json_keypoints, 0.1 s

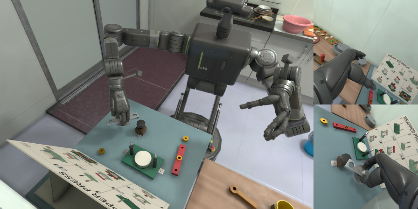R 528 -314 882, 7 -8 -99, 74 67 0, 23, tips 15 26 124, 23 64 125, 7 64 125, -10 41 57, -22 41 52. L 534 157 1095, 55 -73 -40, -82 -57 -9, 96, tips 15 12 123, 21 -106 124, 4 -106 125, -13 -107 122, -28 -104 102. Camera 998 -26 1515, -68 -20 -71, -34 94 6
{"right": {"points": [519.5, -305.2, 1001.4, 511.5, -328.9, 882.1, 543.7, -300.0, 882.1], "thumb": [15.1, 25.7, 124.2], "index": [23.0, 63.8, 125.5], "middle": [6.7, 63.9, 125.4], "ring": [-10.1, 41.3, 57.1], "little": [-21.7, 41.4, 51.8]}, "left": {"points": [467.7, 244.6, 1142.8, 486.2, 123.9, 1089.5, 581.2, 189.7, 1099.7], "thumb": [15.0, 11.9, 123.1], "index": [21.1, -105.6, 124.2], "middle": [4.0, -106.2, 125.3], "ring": [-12.6, -106.9, 121.5], "little": [-28.2, -104.4, 102.2]}}

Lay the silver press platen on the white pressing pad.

{"right": {"points": [541.9, -275.4, 1020.0, 536.7, -293.1, 900.5, 561.3, -278.3, 900.7], "thumb": [16.1, 50.7, 116.2], "index": [21.3, 50.4, 121.2], "middle": [6.0, 51.0, 119.5], "ring": [-10.5, 41.6, 56.8], "little": [-21.7, 42.4, 50.8]}, "left": {"points": [467.5, 244.9, 1142.6, 486.0, 124.1, 1089.5, 581.1, 189.8, 1099.8]}}
